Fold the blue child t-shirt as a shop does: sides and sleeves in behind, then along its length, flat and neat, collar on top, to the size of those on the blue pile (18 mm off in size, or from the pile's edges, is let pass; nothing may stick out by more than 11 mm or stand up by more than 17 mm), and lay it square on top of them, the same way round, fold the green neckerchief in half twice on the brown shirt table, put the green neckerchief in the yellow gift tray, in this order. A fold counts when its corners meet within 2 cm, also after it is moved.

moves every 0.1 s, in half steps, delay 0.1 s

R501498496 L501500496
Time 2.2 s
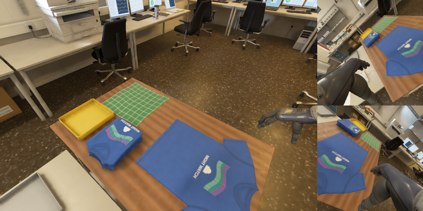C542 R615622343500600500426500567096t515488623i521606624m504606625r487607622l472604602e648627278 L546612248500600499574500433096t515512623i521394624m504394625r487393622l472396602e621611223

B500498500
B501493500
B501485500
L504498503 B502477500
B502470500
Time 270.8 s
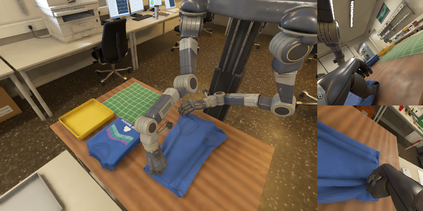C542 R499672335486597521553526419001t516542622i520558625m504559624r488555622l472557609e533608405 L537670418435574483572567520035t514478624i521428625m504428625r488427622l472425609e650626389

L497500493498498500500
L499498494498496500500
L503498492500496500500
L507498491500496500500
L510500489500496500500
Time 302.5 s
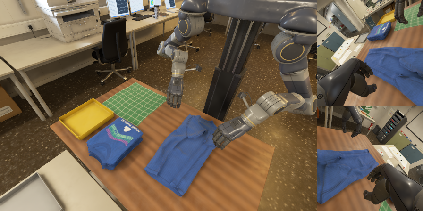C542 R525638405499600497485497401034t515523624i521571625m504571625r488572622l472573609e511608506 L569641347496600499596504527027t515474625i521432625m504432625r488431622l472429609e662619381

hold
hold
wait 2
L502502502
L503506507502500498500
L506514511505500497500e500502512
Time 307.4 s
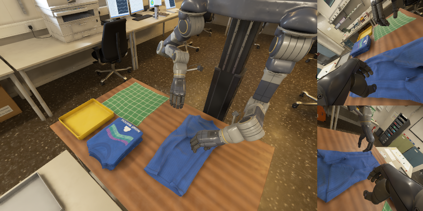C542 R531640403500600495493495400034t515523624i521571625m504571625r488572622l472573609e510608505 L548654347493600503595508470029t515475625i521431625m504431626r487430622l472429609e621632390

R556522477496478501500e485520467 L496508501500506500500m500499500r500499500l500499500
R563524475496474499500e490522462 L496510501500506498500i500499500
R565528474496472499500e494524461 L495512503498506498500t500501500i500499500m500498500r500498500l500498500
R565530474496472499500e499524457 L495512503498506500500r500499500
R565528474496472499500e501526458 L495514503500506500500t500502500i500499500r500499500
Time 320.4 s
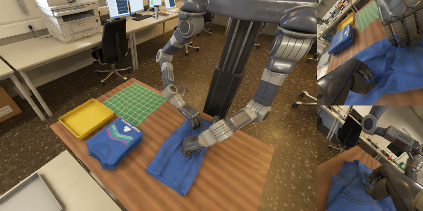C542 R552670394528593476571463440012t515534624i521561625m504561625r488561621l472563609e509616494 L543672351516598492590482460012t515466624i521440625m504439625r487440621l473440609e619631383

Lt501500500
Rt500498500i500502500m500502500r500502500l500502500 Lt501502500i500498500m500498500r500498500l500497500
L500500502
R502500502t500497500i500503500m500503500r500503500l500503500 L500498502t500503500i500497500m500497500r500497500l500497500
R499500504 Ll500498500
Rt500497500i500503500m500503500r500503500l500503500 L500496502t500503500i500497500m500497500r500497500l500497500
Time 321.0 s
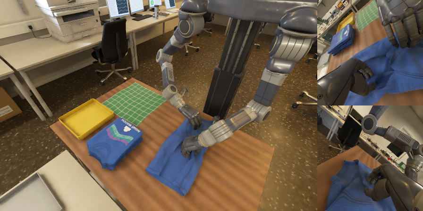C542 R552670394528593476571463440019t515530624i521564625m504564625r488564621l472566609e509616494 L543672351516598492590482460019t515470624i521436625m504436625r487436621l472434609e619631383

R499498504 L499496504
R497496504t500498500i500502500m500503500r500503500l500503500 L499496504t500503500i500498500m500498500r500497500l500497500
R497494504 L499494504
R497492504500502500500t500498500i500502500m500502500r500502500l500502500 L499488504502500502500t500502500i500498500m500498500r500498500l500498500
R495488505502502500500 L500484502502498502500
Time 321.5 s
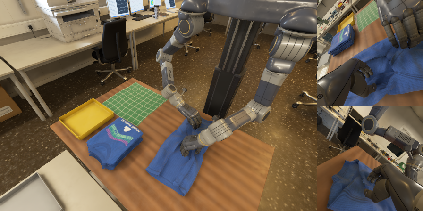C542 R552670395528593476571463440025t515527624i521567625m504567625r488568621l472570609e509615495 L542671352516598492590482460025t515474624i521433625m504433625r487432621l472430609e619631383

R495484507502502502500t500498500i500502500m500501500r500502500l500502500 L500480502502496502500t500502500i500498500m500498500r500499500l500498500
R494482509501504504500m500501500r500501500e486486510 L499478504501496504500r500499500
R493480509503506505500t500498500i500502500m500502500r500502500l500502500 L501476504501496504500t500502500i500498500m500498500r500498500l500498500
R491476509504508503500 L504474503501494504500
R489472508504510503500t501497500i500502500m500502500r500502500l500502500 L508472501501492504500t500502500i500498500m500498500r500498500l500498500
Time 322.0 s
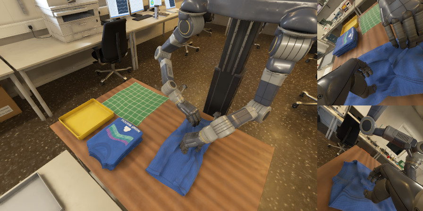C542 R549665397525594477569466436030t514525624i521570625m504570625r488570622l472572609e507612498 L542665353513599495592486462031t515476624i521430625m504430625r487430621l472428609e619631383

R486470510505514505500 L512468502501488504500
R484466510507520507500t500497500i500502500m500502500r500502500l500502500 L514464502501484504500t500502500i500498500m500498500r500498500l500498500
R482462511509524507500 L516462503501482504500
R480460511509526507500t500498500i500502500m500502500r500502500l500502500 L520460503501482504500t500502500i500498500m500498500r500498500l500498500
R478462509509528506500 L522460503501480504500
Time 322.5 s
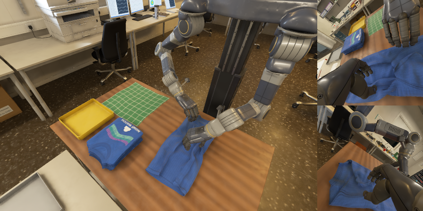C542 R545657399517596479560473425036t515521624i521572625m504572625r487573622l472574609e508608503 L544657353510599497596490474035t515478624i521428625m504428625r487427622l472425609e620631386

R479462507509530506500t500498500m500502500r500502500l500502500 L522462503501480504500t500502500i500498500m500498500r500498500l500498500
R481466507507530505500t500499500r500501500 L522466503501480504500
R483470507508528503500t500498500i500501500r500501500l500502500 L524470504501480504500t500502500l500498500
R483472507508526503500t500499500m500501500r500501500 L526474504500478502500i500499500m500499500r500499500
R481474505508528503500t500498500i500502500m500502500r500502500l500502500 L528476504500476502500t500502500i500498500m500498500r500498500
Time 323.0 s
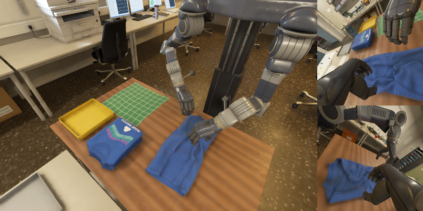C542 R538647401507598484536482408040t515519624i521574625m504575626r487575622l472577609e519609509 L550646354505600500600495494040t514481624i521426625m504425625r487425622l472423609e624632394

R479476503508530501500 L529476507500476502500
R479476503508530501500t500498500i500502500 L533474507500474502500t501502500l500498500
R479476505508532501500r500501500 L538476506500472502500i500499500m500499500
R479476503508534501500i500502500m500501500r500502500l500501500e523520483 L541478507500470502500t500502500i500499500m500499500r500499500
R479476503508534501500t500499500 L541478509500470502500i500499500m500499500
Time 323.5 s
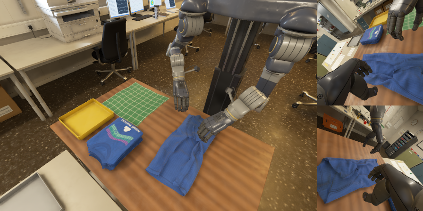C542 R531640402501599490507490401045t515517624i521577625m504576626r487577622l472579609e528614507 L559640356503600500598497520044t515483624i521423625m504423625r487423622l472420609e627631404

R479478503508532501500t500498500m500502500l500502500 L541478509500470502500i500499500m500499500r500498500l500499500
R478480501506532499500 L541480507500472502500i500499500m500499500
R480480501506532499500i500501500r500501500 L540480506500472502500t500501500i500499500m500499500l500498500
R482482501506528499500 L538482506500474500500i500499500m500499500
R484486501506524499500r500501500l501501500 L534486505500478500500t500501500i500499500m500499500r500499500
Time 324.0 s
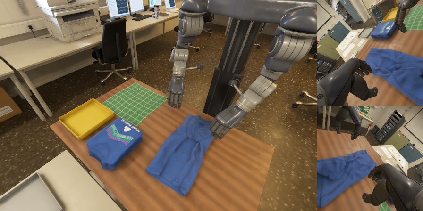C542 R525634403499600496477496403048t515515624i521578625m504578626r487579622l472581609e533621498 L569634358501600501589499546047t515484624i521422625m504422625r487421622l472419609e632627417

R486488502504522499500 L529488507498480500500
R490488500504518501500 L525490506498484500500
R494492501504512501500 L517492505500490500500
R496496499502508500500 L512496502500492500500
R498498500
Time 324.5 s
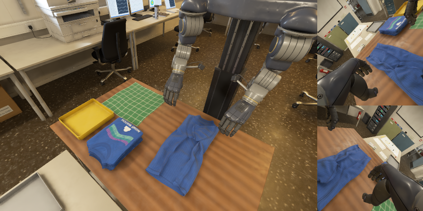C542 R522632403500600500461500408048t515515624i522578625m504579626r487579622l473582609e535625491 L576631359500600500581500559049t515485624i521421625m504421625r487421622l472418609e634624424

hold
hold
hold
R500500498500498500500 L498500498500502500500
R501502494500496500500 L495502495500504500500
R500506490500492500500 L489506490500508502500
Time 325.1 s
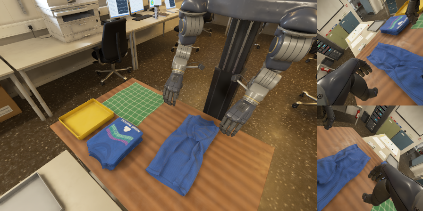C542 R521632402500600500461500408048t515515624i522578625m504579626r487579622l473582609e535625490 L576631359501600500581500559049t515485624i521421625m504421625r487421622l472418609e634625423

R498508486498488500500 L484508485500512502500
R497510483498484500500 L479510480500514502500
R497512479498480500500r500499500l500499500 L473514478500518502500r500501500l501501500
R498516475498478502500 L470514475500520502500
R498516473498476502500t500501500i499499500 L468516473498522502500t500498500i500501500
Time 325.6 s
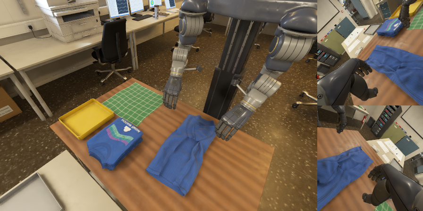C542 R520635398500600499474499403048t515515624i522578625m504579626r487579622l473581609e536626487 L570635354499600500588501548049t515485624i521421625m504421625r487421622l472419609e629629413

R498518471498474500500 L464518472498524502500t500499500m500501500
R496518471498474500500m500499499l500499500 L462518470500526502500l500501500
R496520471498472502500 L462520470500526502500
R499520469498472502500r500499500 L462520470500526502500r500501500
R499520469498472500500t501505500i500498500m500499500 L460520471499526504500t500495500i500503500m500501500
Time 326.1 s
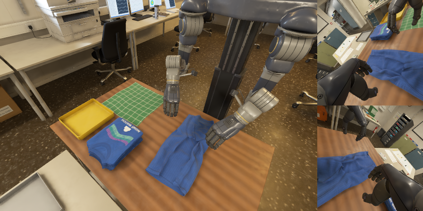C542 R520640389500600497500497400047t515516624i521578625m504578625r487579622l473580609e539629478 L559640345498600500597502526047t515484624i521422625m504422625r487421622l473420609e624632398

R499520469496472499500t501500500i501500500m500501500r500499500l500499500 L462520472499526504500t500500501i499500500l500501500
R500520472496472499500t500505500i500498500m500499500 L464520472499526504500t500496500i500502500m500502500
R502520474498472500500t499500500i500500501m500501500r500499500 L466520474500524502500t500501500i500500501m500501500r500501500
R502518476498476500500t500499500m500499500 L469518479500522502500i500501500
R501518478498478500500t500498500l500499500 L471518481500520502500l500501500
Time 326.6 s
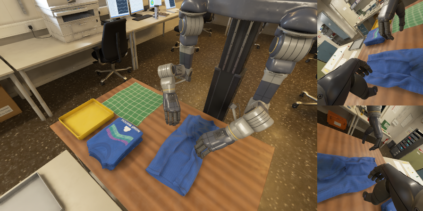C542 R520646381502600496526495404043t515519624i521576626m504577625r487577622l473579609e542631466 L549646337496600501600504502043t515481624i521424626m504424625r487423622l473421609e620631385

R503520480498478500500i500499499 L472518483498520502500
R505520481498478500500m500501500r500499500 L474520488497520504500m500501500r500501500
R507520479498478500500m500499500 L474522488499520504500
R509522479498478500500m500501500 L474522488502520502500t500499500
R510526477498476500500t500505499i500498500m500499500 L472524487500522502500e488488458
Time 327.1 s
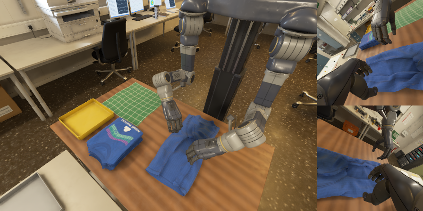C542 R521652375503600494545494411044t515518624i521576625m504577625r487576622l473578609e544632456 L541652332494600501598506482043t515483624i521424625m504424625r487424622l473422609e616629376

R510526477498476500500t500501500i500499500m500498500l500499500 L469526489500522502500r500501500l500501500
R510524477498476500500t500504500i500499500m500499500e509494455 L472526487500520502500i500501500
R510524477500476500500t500499501m500499501r500499500 L471524489500520502500i501500500
R511524480500478500500 L473522492500520502500i500501500m500501500
R509524481498480500500t500498500 L475522492500520502500
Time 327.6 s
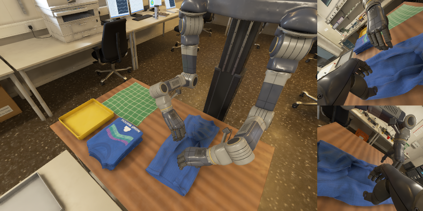C542 R523659368505600495564493424040t515520624i521574625m504576625r487576622l473578609e545630445 L533659329494600503592507463042t515482624i521425625m504425625r487424622l473422609e612626365

R509522481498482500500 L477522494500518502500
R508520485498484500500m500499500l500499500 L479518495500514502500
R508516489498486500500 L483514495500512502500t500499500
R506512491500488500500 L486512496500510500500
R503508492500492500500 L492508499500508500500
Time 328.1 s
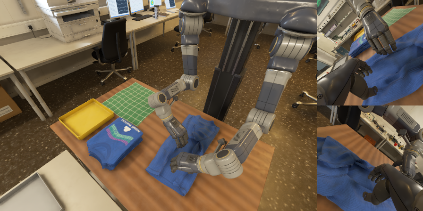C542 R526665363507600494576491435041t515519624i521574625m504575626r487575622l473577609e545629439 L527664327493600504586508449041t515481624i521426625m504425625r487424622l473422609e607622359

R503504496500494500500 L496506501
R502502500 L498502502
R502500502
hold
hold
R500502502 L502502502
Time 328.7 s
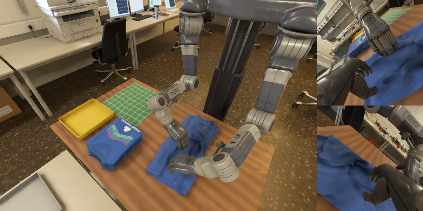C542 R526666362507600495578492438041t515519624i521574625m504574626r487575622l473577609e545628438 L526666326493600504584508447040t515481624i521426625m504425625r487424622l473422609e606621358

R500506502 L502506502
R502510502 L500512502
R502514502 L500516502
R502518502 L502518502
R500520502 L502518502
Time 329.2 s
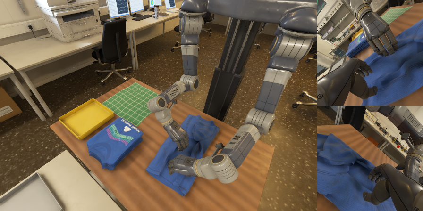C542 R526669362507600495578492438041t515519624i521574625m504574626r487575622l473577609e545628439 L526669326493600504584508447040t515481624i521426625m504425625r487424622l473422609e606621358

R500518502 L500518502
R500516502 L500516502
R500512502 L500512502
R500508502t500503500i500498500m500498499r500497500l500498500 L500508502t500498500i500502500m500502500r500503500l500503500
R499502504t500505499i500499500r500494500l500494500 L502502500t500496500m500501500r500506500l500506500
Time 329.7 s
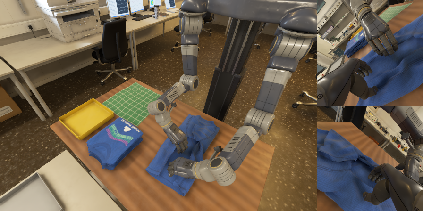C542 R526673362507600495578491438040t515519624i521574625m504574626r487575622l472577609e545629439 L526673326493600505585508447040t515481624i521426625m504426625r487425622l473423609e605621359

R497500504498500500500t501510498i500496499m500497499 L504500499t500497500i500503500m500503500r500503500l500503500
R497502506t501514497i500494499m500496499r500496500 L506500499502502502500t500497500i500501500m500501500r500505500l500505500
R497502506l500498500 L506500499t500493499i500504500m500503500r500504500l500504500
R497500506t500508499i500496500m500497500r500498500l500498500 L506500499t500499500i500501500m500501500
R497498506498500498500t500505500i500496500m500497500r500497500l500497500 L506500499t500497500i500502500m500502500r500503500l500503500
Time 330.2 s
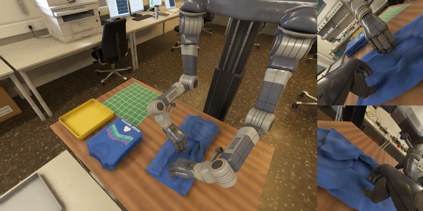C542 R525674363507600494578491438020t516533622i521568624m504569624r488569622l472570609e544629440 L527674326492600505584510446031t515475624i521430625m504429625r487432622l472430609e606621358

R497498506t500504500m500496500r500496500l500497500 Li500503500m500503500
R497500506t500504500i500496500m500496500r500496500l500496500 L504500499t500497500i500505500m500505500r500503500l500503500
R495500505t500504499i500496500m500496500r500496500l500496500 L506500499500500502500t500497500i500505500m500505500
Rt500504499i500496499m500496500r500496500l500496500 L506498499t500497500i500505500m500505500r500504500l500504500
R497498504t500504499i500496499m500496500r500496500l500496500 L506500499t500497500i500505500m500505500
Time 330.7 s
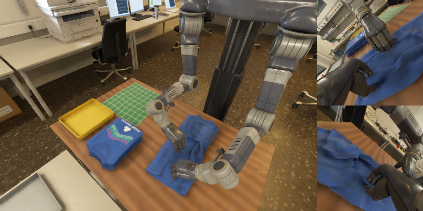C542 R524674364508599494578490438008t516539621i521562624m504564624r488563622l472565609e544629440 L528674325491599505584510447021t515471624i521435625m504435625r487436622l472434609e606622359

R497500506498500500500 L504500499502500500500i500505500m500505500r500504500l500504500
R495500505i500497500m500498500r500498500l500498500 L504500499t500498501m500504500
Rt500503500m500498500r500498500l500498500 L504498499t500498501i500504500m500505500r500504500l500504500
R497500504500500498500i500497500m500498500r500498500 L504500499500500502500t500497501
Rt500503500i500497500m500498500r500498500l500498500 L504500501t500496500i500505500m500505500r500505500l500505500
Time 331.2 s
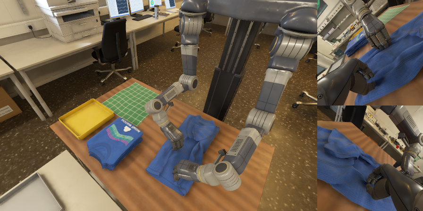C542 R523674365509599493578489438001t516543621i521558624m504559624r488559622l472561609e544629440 L529674324491599506584511447010t515466624i521442626m504442625r487441622l472440609e607621358

R499498504t500503499i500496499m500497499r500497500l500497500 L504500501t500495500i500505500m500505500r500505500l500505500
R499498504498500500500t500504499 Lt500495500i500506500m500505500r500506500l501505500
Ri500496499m500497500r500498500l501498500 Lt500495500i500506500m500506500r500506500l501506500
Lt500494500i500507499m500506500r500506500l500506500
R502500500t500504499i500495499r500499500l500499500 Lt500492499m500506499
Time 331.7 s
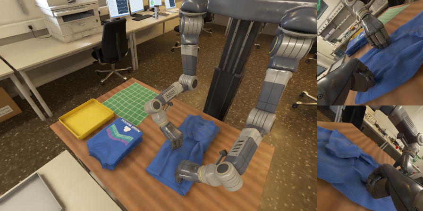C542 R522674365510599492578488438000t516544621i521558624m504556624r488555622l472557609e544629440 L529674324490599506584511447000t515463625i521448626m504448626r487450622l472448609e607621358

Rt500505498m500498499r500498500l500498500 Lt500493498m500503498
Rt500506498i499494498 Lt501487495i499508497m500504497
Lt501482493i499511496m501505497
Lt501480493i499512496
Rt501506498
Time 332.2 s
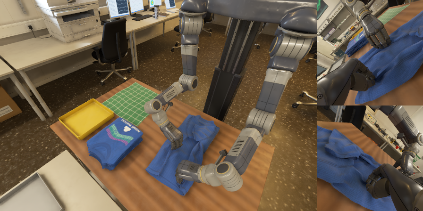C542 R523674365509599492578488438000t516544622i520557625m504555624r488553622l472555609e544629440 L529674324490599506584511447000t515461625i522449626m505450626r487453622l472451609e607621358

hold
Rm500498500 Lt501481493
Ri500494498r500499500
Rl500499500
R500498502 L499498504
R502494500 L499496504
R502492500 L497492506
R504490499 L495488505
R506488499 L495486505
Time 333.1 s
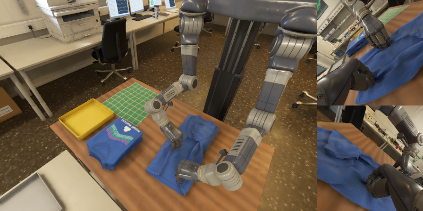C542 R523673365509599492578488438000t516544622i521557625m504555625r488552622l472554609e544629440 L529673324490599506584511447000t516461625i522449626m505450626r487453622l472451609e607622359

R506488499t501507498 L495486505
R504490501 L495488505
R502492500i500493498m501498499 L497492504
Rr500499500l500499500 L500494502
Rm500497499
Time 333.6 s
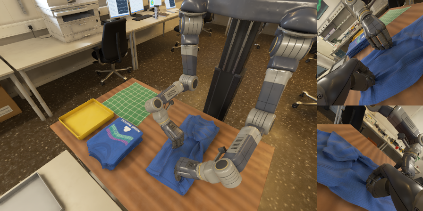C542 R524671364509599492578488438000t516544622i521558625m504555625r488552622l472554609e544629440 L528670325490599506584511447000t516461625i522449626m505450626r487453622l472451609e607621359

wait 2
Rt500508497i499492498
hold
R502498500r500499500 L499498504
Rm501497499l500499500 L497498504
R504500499i500492497 L495498505
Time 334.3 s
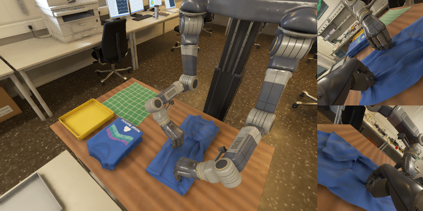C542 R524670364509599492578488438000t516543623i520557625m504554625r488551622l472553609e544629440 L527670325490599506584511447000t516461625i522449626m505450626r487453622l472451609e606621359

R506500499502500500500 L493498507
R506500499m500497499 L491498509
R507500497500500502500 L488498510
R507500497500500502500 L488498510498500498500
R506498499 L491498509
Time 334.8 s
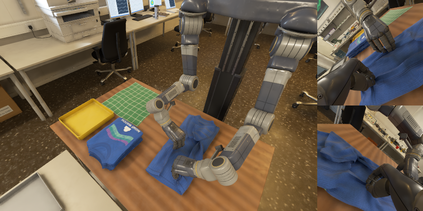C542 R525671363509599493578489438000t516543623i521556625m504553625r488551622l472552609e544629440 L524670327491599506584511447000t516461625i522449626m505450626r487453622l472451609e605621359

R504500499 L493498507
R504502499502500502500 L493502507
R504502499 L493504509
R505502497 L493506509498500498500
R504504499 L493506507
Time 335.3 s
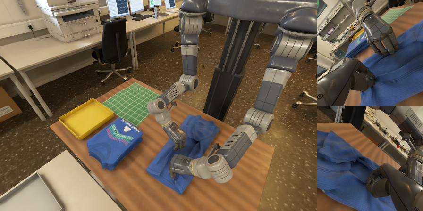C542 R526671362508600494578490438000t516543623i521556625m504553625r488551622l472552609e544629439 L522671329492600505584509447000t516461625i522449626m505450626r487453622l472451609e604621359

R504504501 L493506507
R504504501 L495504505
R504502501502500502500 L497502504
L500500502
hold
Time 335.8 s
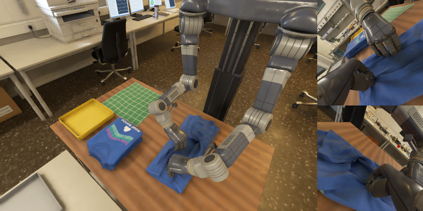C542 R527672362507600495578492438000t516543623i521556625m504553625r488551622l472552609e545629439 L521672329493600505584509446000t516461625i522449626m505450626r487453622l472451609e603621359

R500500502
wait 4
R502500500m500498499 L499500504t501483494i498510496m500504498
R502500500498500500500t500502500i500497499m500501500r500504500l500504500 Lt500489497i498505498m500501499r500497500l500497500
R504500499498500498500t499495501i500501500m500504500r500507500l500506500 L499502504t500500499i499495500m499493500r500492500l500492500
R504500499t499491502i500503500m500506500r500508500l500506500 L497502504t500500499i499497499m500495499l500493500
